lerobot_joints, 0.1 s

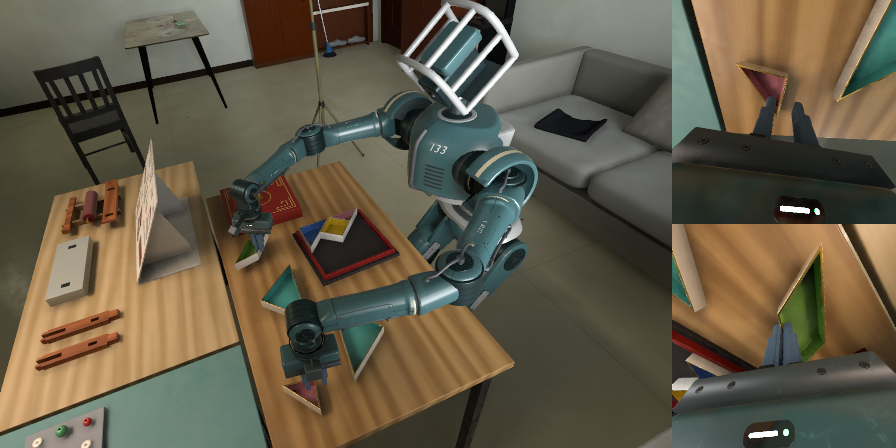R joints 84 17 -88 53 -94 87 -23, 606 -142 46, 0 1 -100, 85 -53 0, 2. L joints 88 39 -90 51 -90 88 -87, 602 362 71, 0 -1 -100, -99 16 0, 24. Torso joints 285. Base. Camera 674 811 858, -25 -73 -63, -92 38 -8
{"right_j1.pos": 84.3, "right_j2.pos": 17.4, "right_j3.pos": -87.6, "right_j4.pos": 53.1, "right_j5.pos": -94.4, "right_j6.pos": 86.9, "right_j7.pos": -22.5, "right_grip.pos": 2, "left_j1.pos": 87.9, "left_j2.pos": 38.6, "left_j3.pos": -89.9, "left_j4.pos": 50.7, "left_j5.pos": -90.2, "left_j6.pos": 87.9, "left_j7.pos": -87.4, "left_grip.pos": 22, "t1.pos": 284.5, "forward.pos": 0.0, "left.pos": 0.0, "turn_left.pos": 0.0}

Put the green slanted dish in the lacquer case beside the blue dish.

{"right_j1.pos": 87.5, "right_j2.pos": 19.4, "right_j3.pos": -86.5, "right_j4.pos": 59.2, "right_j5.pos": -93.0, "right_j6.pos": 90.8, "right_j7.pos": -21.0, "right_grip.pos": 0, "left_j1.pos": 87.9, "left_j2.pos": 38.7, "left_j3.pos": -89.9, "left_j4.pos": 50.8, "left_j5.pos": -90.2, "left_j6.pos": 87.9, "left_j7.pos": -87.3, "left_grip.pos": 22, "t1.pos": 284.6, "forward.pos": -0.2, "left.pos": -0.1, "turn_left.pos": 0.0}
